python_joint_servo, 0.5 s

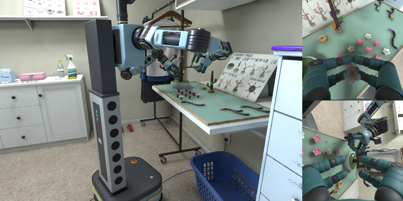R joints 53 82 -62 100 150 -77 -77, 401 -246 1031, -11 90 -42, 23 44 87, 24, tips 19 -20 109, 19 20 109, -19 21 109, -19 -21 109. L joints 25 9 -53 119 27 -79 94, 398 -119 948, 34 -62 -71, -88 -47 -1, 0, tips 19 6 108, 19 -7 108, -19 -13 109, -19 12 109. Torso joints 710. Base. Camera -526 -1061 1168, 56 78 -29, 80 -59 -3
right.servo_j([0.927, 1.439, -1.090, 1.750, 2.615, -1.348, -1.342])
right.gripper.move(0.024)
right.move_thumb(0.019, -0.020, 0.109)
right.move_index(0.019, 0.020, 0.109)
right.move_middle(-0.019, 0.021, 0.109)
right.move_ring(-0.019, -0.021, 0.109)
left.servo_j([0.442, 0.162, -0.919, 2.068, 0.471, -1.376, 1.641])
left.gripper.move(0.000)
left.move_thumb(0.019, 0.006, 0.108)
left.move_index(0.019, -0.007, 0.108)
left.move_middle(-0.019, -0.013, 0.109)
left.move_ring(-0.019, 0.012, 0.109)
torso.move(0.710)
base.move(0.000, 0.000, 0.000)

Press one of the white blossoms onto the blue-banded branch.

right.servo_j([0.928, 1.440, -1.089, 1.751, 2.615, -1.349, -1.340])
right.move_middle(-0.019, 0.020, 0.109)
right.move_ring(-0.019, -0.020, 0.109)
left.servo_j([0.640, 0.177, -0.672, 2.038, 0.656, -1.559, 1.631])
left.move_index(0.019, -0.006, 0.107)
left.move_middle(-0.019, -0.011, 0.108)
left.move_ring(-0.019, 0.009, 0.108)
